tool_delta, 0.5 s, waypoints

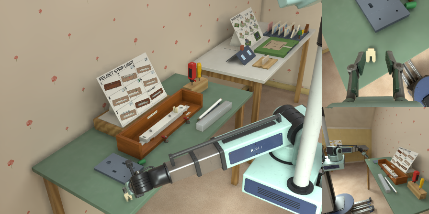R -182 1035 1105, -29 70 65, 90 -4 44, 44. Base. Camera 1107, -3 50 86, 100 5 0

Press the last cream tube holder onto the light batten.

R490489499501500502500 B499500500
